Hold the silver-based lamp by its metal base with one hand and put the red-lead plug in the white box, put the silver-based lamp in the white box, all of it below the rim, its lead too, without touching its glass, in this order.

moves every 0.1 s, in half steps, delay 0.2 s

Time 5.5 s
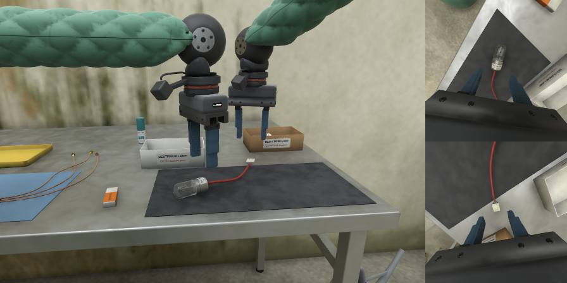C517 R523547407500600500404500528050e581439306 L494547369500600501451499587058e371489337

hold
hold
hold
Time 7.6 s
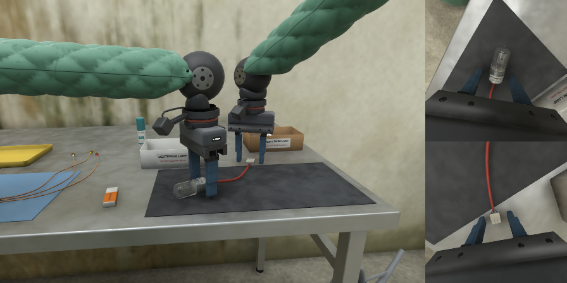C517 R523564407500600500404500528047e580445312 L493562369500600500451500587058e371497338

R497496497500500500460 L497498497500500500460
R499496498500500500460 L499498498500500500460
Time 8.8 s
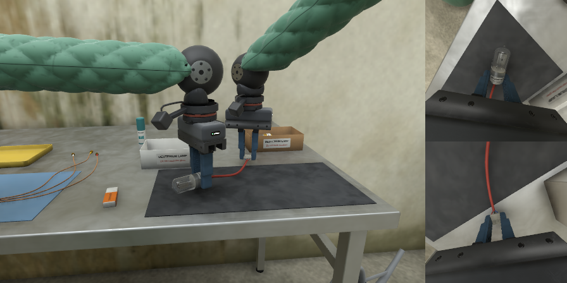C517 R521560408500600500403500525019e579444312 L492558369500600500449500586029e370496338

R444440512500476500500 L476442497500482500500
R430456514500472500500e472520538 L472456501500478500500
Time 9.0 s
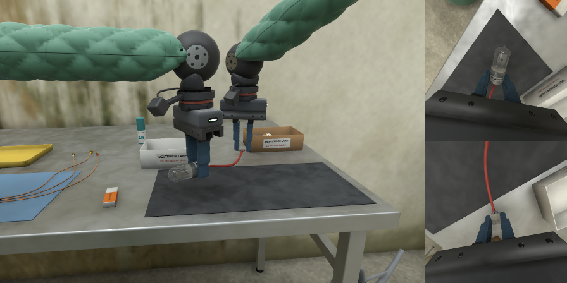C517 R517554409500600500402500520019e578442311 L491552369500600500445500583029e369493338

R421472516500468500500e470532548 L469470501500474500500
R414486517500464500500e458530555 L466484503500470500500
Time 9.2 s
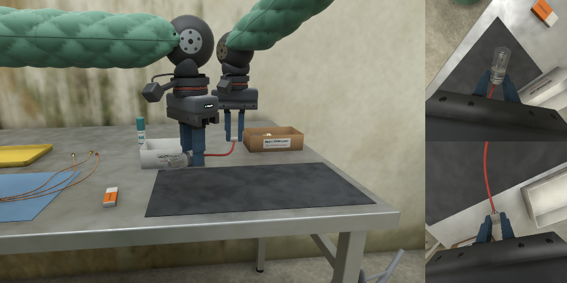C517 R511548410500600500401500511019e575440312 L488547369500600500439500580029e366489337

R408492517500462500500 L463492503500470500500
R407496512500462500500 L463496503500470500500
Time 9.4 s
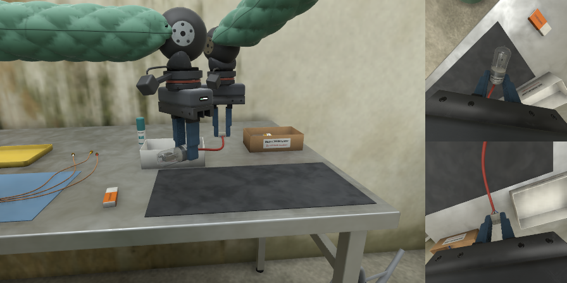C517 R503546412500600500400500499019e573442315 L485544369500600500432500573029e364487336

R406496511500462500500 L461496505500470500500
R410494510501464502500 L464496508500470500500
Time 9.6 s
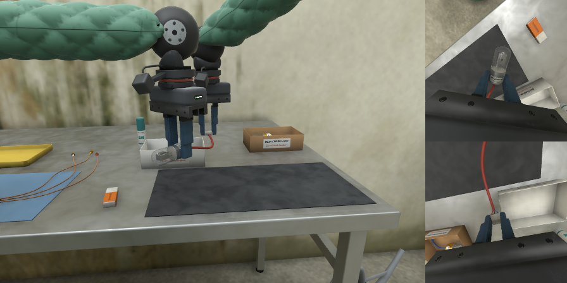C517 R493546414500600500401500485019e568443320 L481544370500600500424500565029e360486336

R409496508501462502500 L463496509500468500500
R410498507501462502500 L462498512500470500500
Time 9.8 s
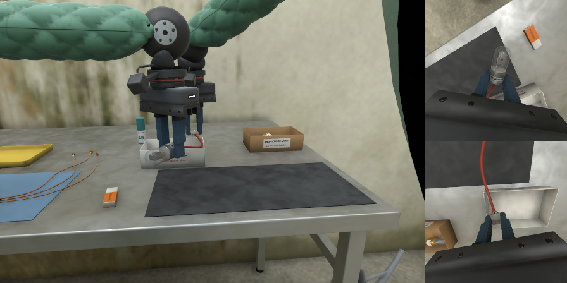C517 R484546415501600500404501472019e562443324 L478544370500600500418500557029e357486335

R417498506500466500500e453542547 L467498511500474500500
R432496504500472500500e472554544 L474498510500478500500
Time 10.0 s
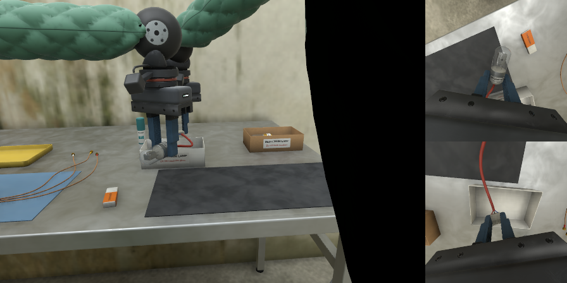C517 R475546416500600500409500459019e557444328 L474544372500600500412500547029e354486335

R457498500500482500500e485552534 L481496506500484500500
R477496499e490534522
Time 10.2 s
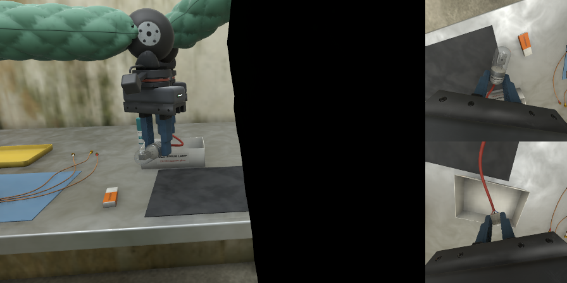C517 R466546417500600500414500449019e552446331 L470544373500600500408500539029e351486334

R492496497 L496496498
hold
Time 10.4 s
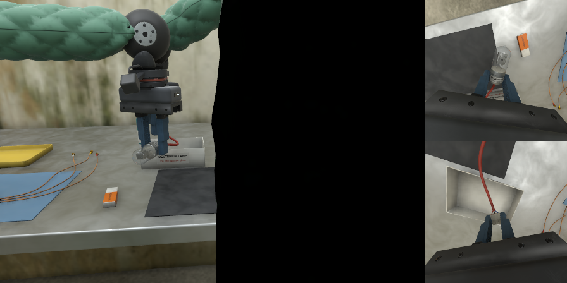C517 R463546417500600500417500444019e551450334 L469544374500600500406500534029e350486334

R499496498500500500500
R499500498
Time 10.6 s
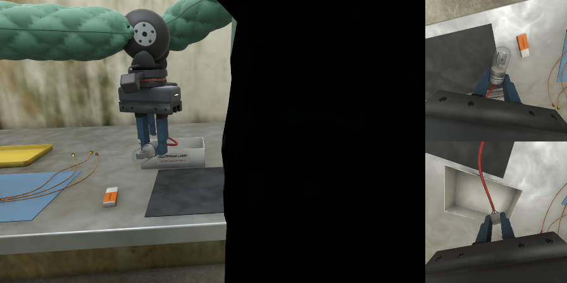C517 R462546417500600500417500444019e551451334 L469544374500600500406500534029e349486334

R497512497 L497500497
R497526497 L497504497
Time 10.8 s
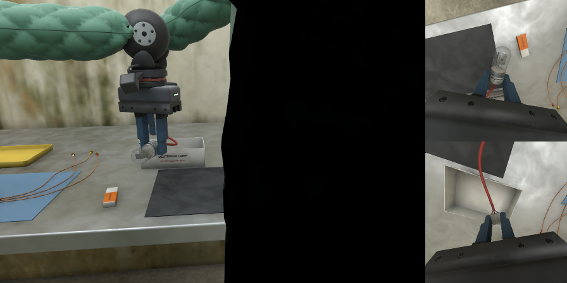C517 R462546417500600500417500444019e551451334 L469544374500600500406500534029e349486333

R497538497 L497506497
R499542498 L497508497
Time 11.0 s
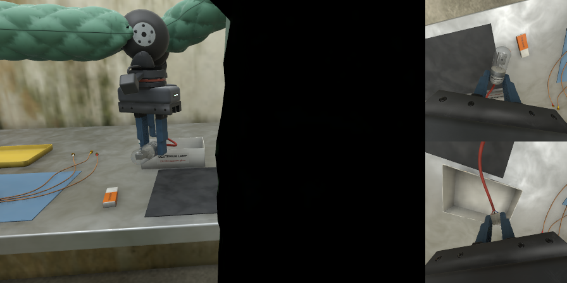C517 R462548417500600500417500444019e551452335 L469545374500600500406500534029e349486333

R499546498e491542524 L497508497e504510502
R497544497e493544522 L499506498
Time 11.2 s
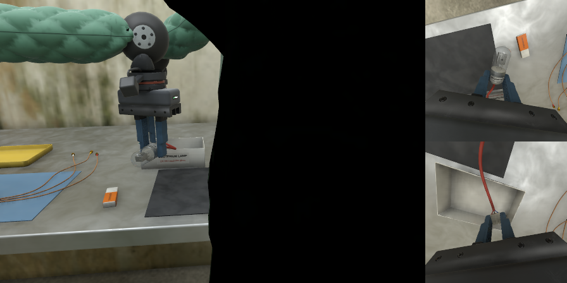C517 R462553417500600500417500444019e550453336 L469546374500600500406500534029e349486334

R499534496
R500524497500500500511 L500500497
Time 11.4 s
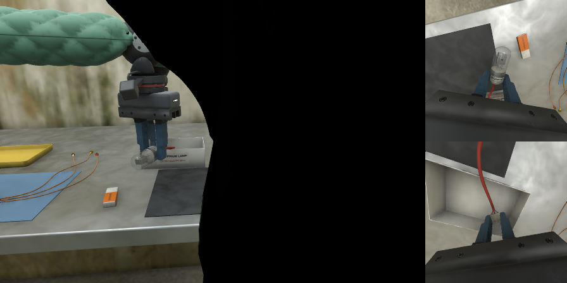C517 R462558417500600500417500444019e550456337 L468547374500600500406500534029e349487334

R499510498
L497498497
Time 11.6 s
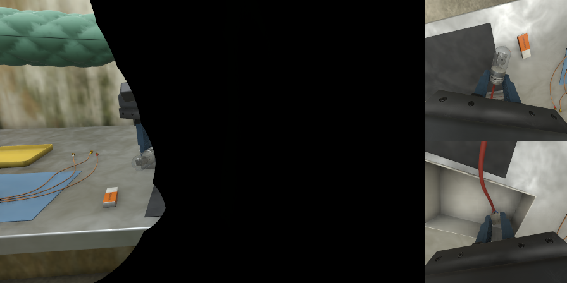C517 R462561417500600500417500444019e550459338 L469547374500600500406500534029e349487334

R499498498
hold
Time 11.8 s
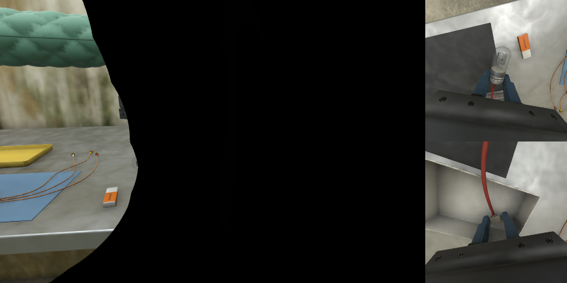C517 R462562417500600499417500444030e550459338 L469548374500600500406500534029e349487334

hold
hold
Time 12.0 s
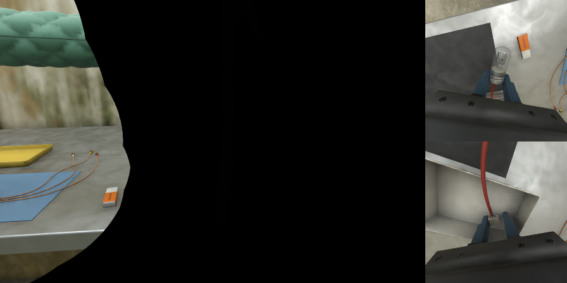C517 R462563417500600500417500444030e550459338 L468548374500600500406500534029e349487334

R497480497
R497462497
R497440497
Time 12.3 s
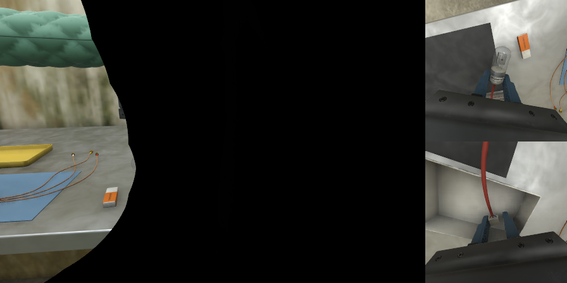C517 R462563417500600500417500444030e550459338 L468548374500600500406500534029e349487334

R502434499501500502497
R511434501499500508500
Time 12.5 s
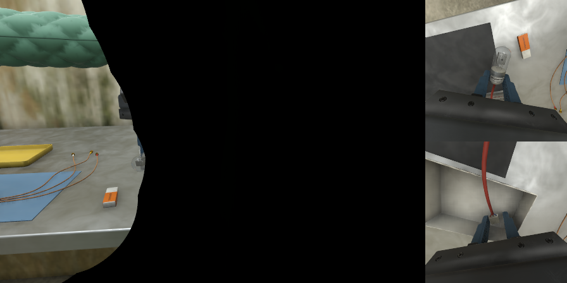C517 R462559417500600500417500444030e550458338 L468548374500600500406500534029e349487334

R527440503499500517490
R545464506498500528500
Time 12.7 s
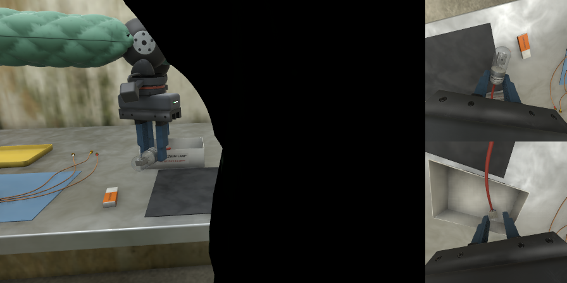C517 R462553417500600500417500444030e551455336 L468547374500600500406500534029e349487334

R556482506498500537494
R563496508497500542500e584560474
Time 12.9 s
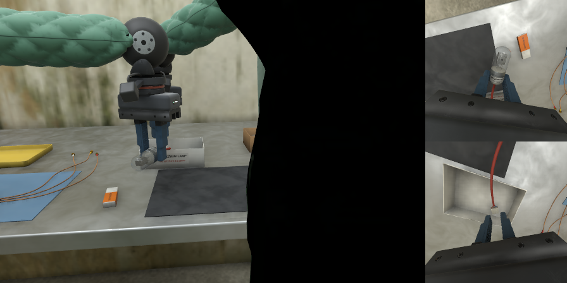C517 R464547418494600500417495444020e556455334 L468547374500600500406500534029e349487334

R559496509497500542495e570546473
R560494508497500542500e564546473 L497496497
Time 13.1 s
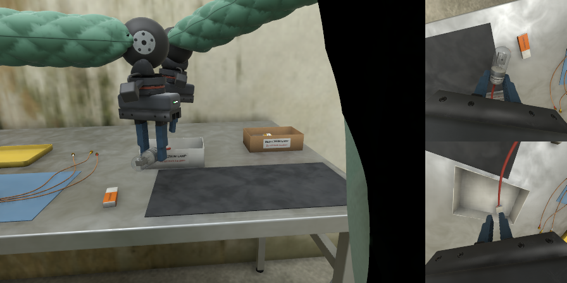C517 R470545418482598499419484444014e566460330 L469548374500600500406500534029e349487334

R558494508497500542492e558552475
R560498508497500542500e552556478
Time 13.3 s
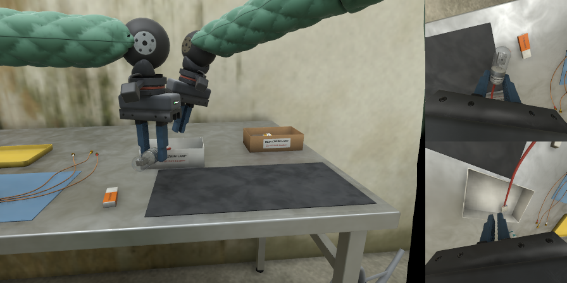C517 R477545420467594498422471444008e575463326 L469548374500600500406500534029e349487334

R559504509499500541500e541552486
R537520505498500528500e520544498
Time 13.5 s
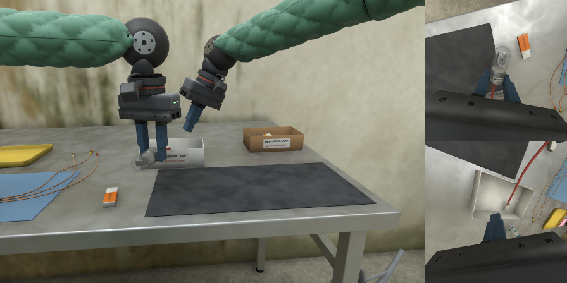C517 R483545421454588496427460444000e582467322 L468548374500600500406500534029e349487334

R517534501499500514500
R500532497
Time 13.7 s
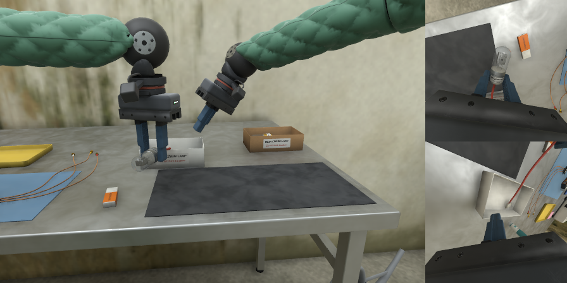C517 R489546422441581496434449445000e587472319 L469548374500600500406500534029e349487334

R497522497
hold
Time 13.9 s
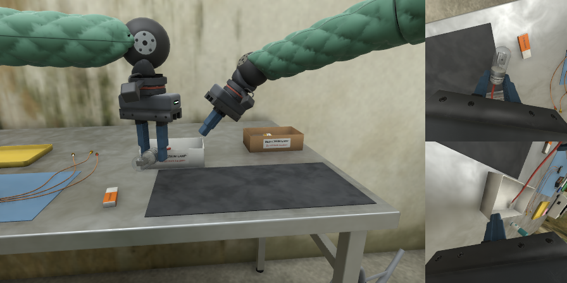C517 R491549423436577495438444445000e589475319 L469548374500600500406500534029e349487333

hold
R499504498
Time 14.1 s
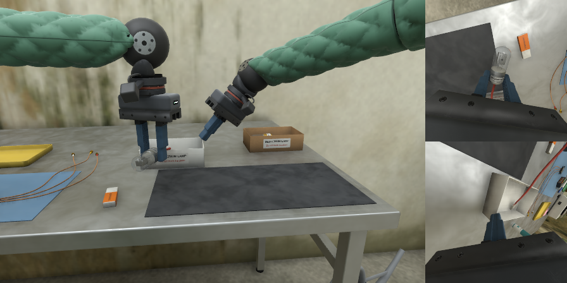C517 R491551423436576495438444445000e589476319 L469548374500600500406500534029e349487334

hold
hold
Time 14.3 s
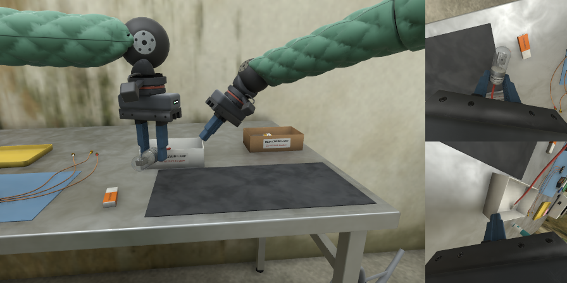C517 R491552423436576495438444445000e589476319 L469547374500600500406500534029e349487334

R497502497 L511496512502502499500
L522496526502506499500
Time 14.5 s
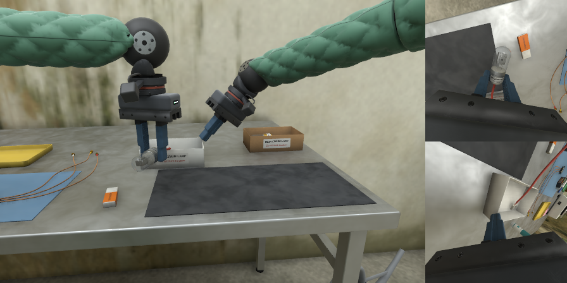C517 R491552423436576495438444445000e589476319 L469548374500600500406500534029e349487334

L533496540500512500500
L535496552500520500500
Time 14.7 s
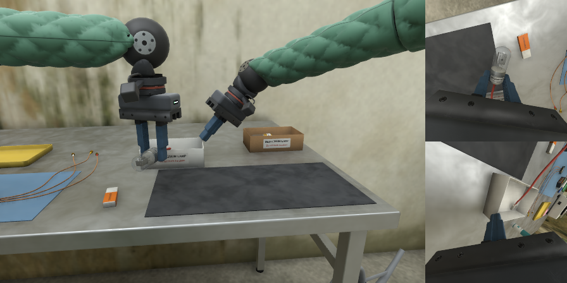C517 R491552423436576495438444445000e589476319 L469548375500600500406500535029e349487334

L531496563500530500500
L523498565502540499500e557518511
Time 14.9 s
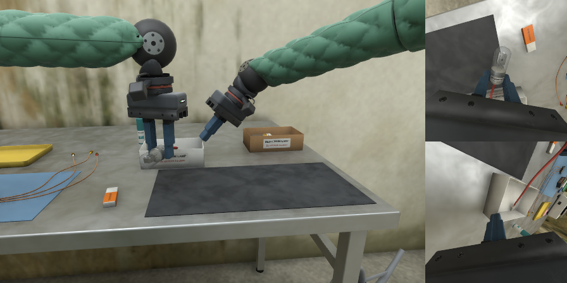C517 R491552423436576495438444445000e589476319 L472548379500600500408500538029e354488335

L513496566502550499500e553514509
L503496564503556500500
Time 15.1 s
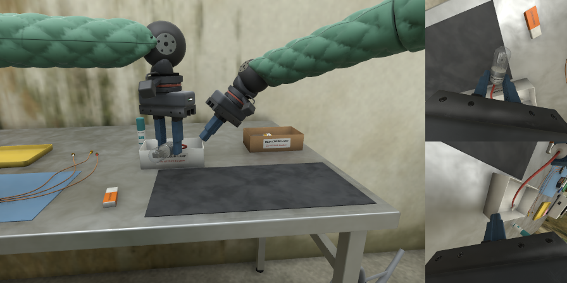C517 R491552423435576495438444445000e589476319 L476548385500600499412500547029e359489336

L496496559503560500500
R497502497 L490498552503560500500
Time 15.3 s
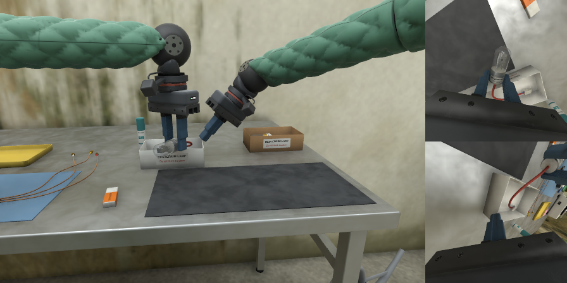C517 R491552423435576495438444445000e589476319 L478548392500600499421501561029e363490337

L486496544500560500500
L482496540500560500500e524514503
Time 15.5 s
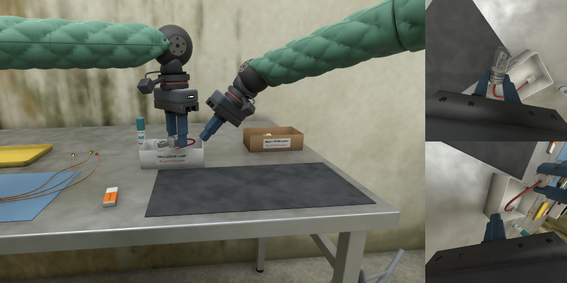C517 R491552423436576495438444445000e589476319 L478548399500600500436500577029e366491337

L479496534500560500500e517512501
L478496530503558500500e517514504
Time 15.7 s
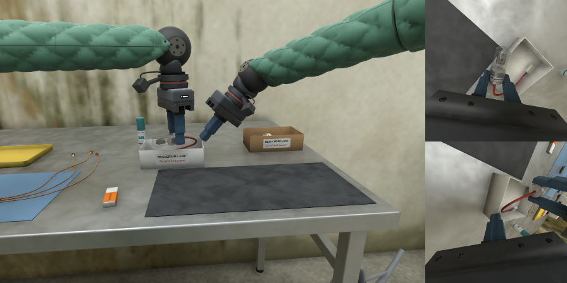C517 R491552423436576495438444445000e589476319 L476548403500600500454500589029e368493337

L482496521503548500500e513512502
L486496515500536500500
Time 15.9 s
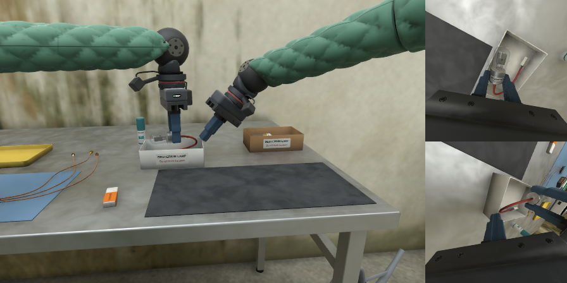C517 R491552423435576495438444445000e589476319 L474548407500600499474500597029e368493337

L492496507500520500500
hold
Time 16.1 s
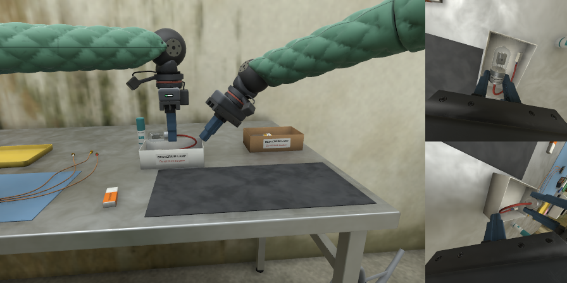C517 R491552423436576495438444445000e589476319 L473548410500600500492500600029e368493338

hold
hold
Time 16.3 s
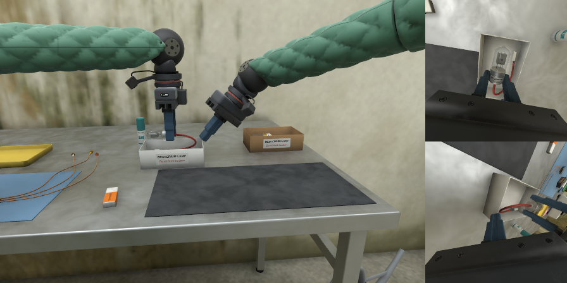C517 R491552423436576495438444445000e589476319 L472548411500600500501500600029e368493338

hold
hold
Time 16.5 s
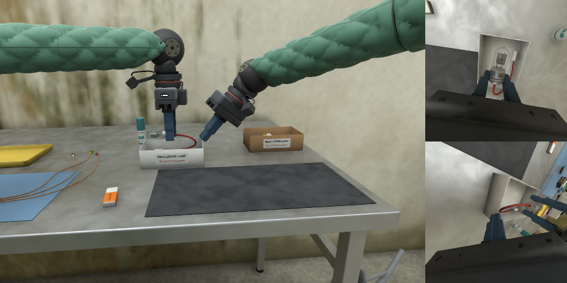C517 R491552423436576495438444445000e589476319 L472548411500600500501500600029e368493338

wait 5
L497510497
L496524498
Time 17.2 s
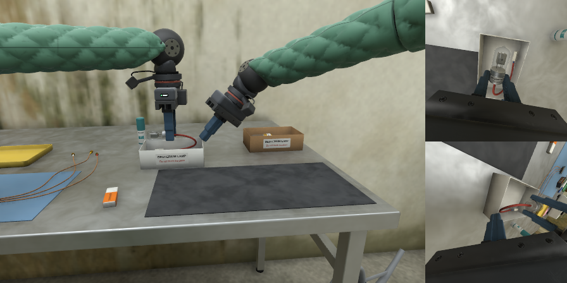C517 R491552423436576495438444445000e589476319 L472548411500600500501500600029e368493338

L496536498
L499538498
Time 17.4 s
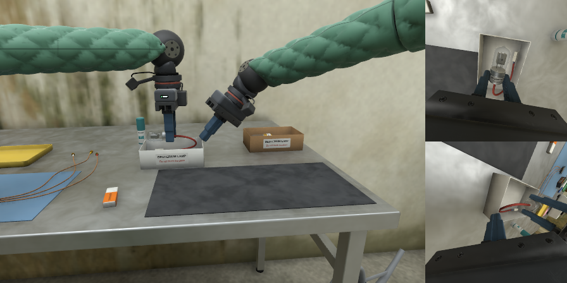C517 R491552423436576495438444445000e589476319 L472549411500600500501500600029e368494338

L499538498
L499534498
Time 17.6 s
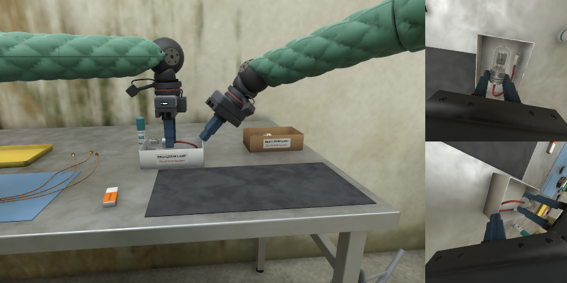C517 R491552423436576495438444445000e589476319 L471553411500600500501500600029e367496338

L497528497e515522502
L499520496
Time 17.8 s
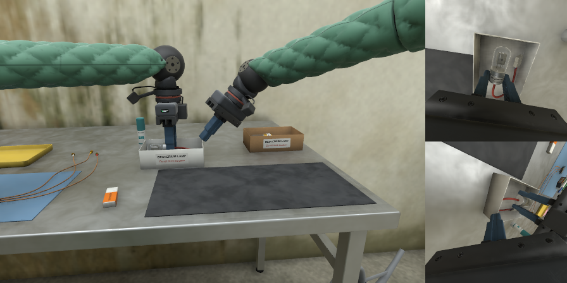C517 R491552423436576495438444445000e589476319 L472558411500600500501500600029e367499338

L499508498
hold
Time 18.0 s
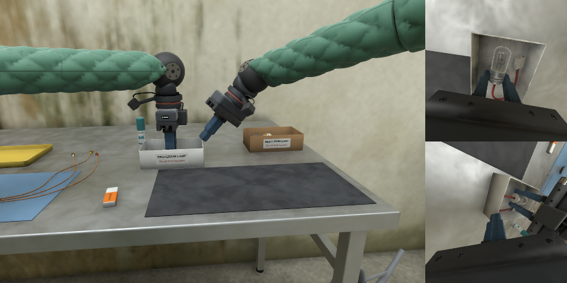C517 R491552423436576495438444445000e589476319 L471561411500600500501500600029e367500338

L499496498
hold
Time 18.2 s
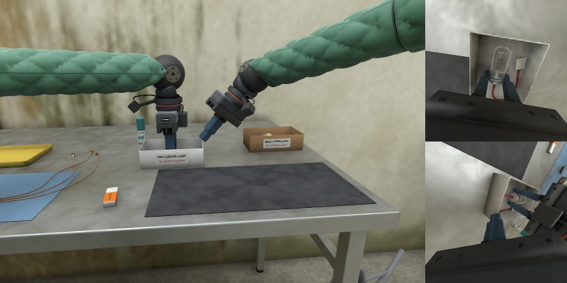C517 R491552423436576495438444445000e589476319 L471562411500600500501500600029e367501338

hold
hold
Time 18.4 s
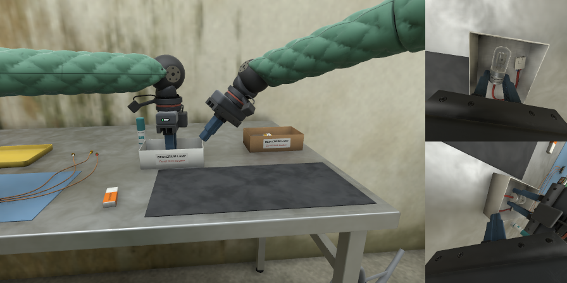C517 R491552423436576495438444445000e589476319 L472562411500600500501500600029e367501338

hold
hold
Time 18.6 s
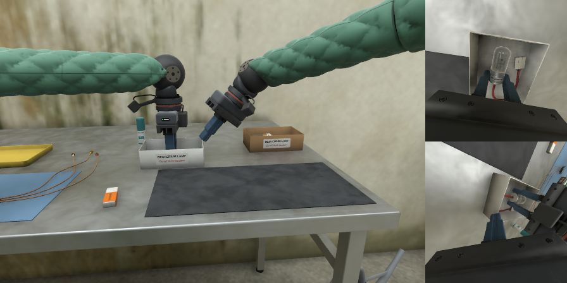C517 R491552423436576495438444445000e589476319 L472562411500600500501500600029e367501338

hold
L499496498500500500510
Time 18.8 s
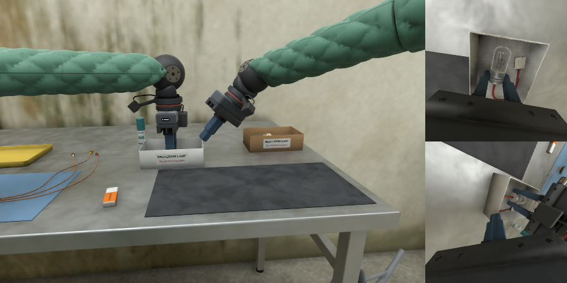C517 R491552423436576495438444445000e589476319 L472562411500600500501500600029e367501338

hold
hold
